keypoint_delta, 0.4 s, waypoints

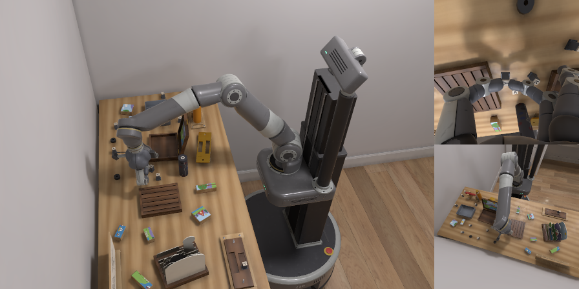R -279 1388 1207, 11 99 5, 2 -5 100, 8, tips 0 -18 158, 30 108 169, 0 13 160, -30 110 169. Base. Camera 1433, 1 71 71, 100 -1 0

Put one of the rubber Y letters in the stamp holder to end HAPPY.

R559475483443496485432499469t500503499i500498501m500496499r500504497 B500500500
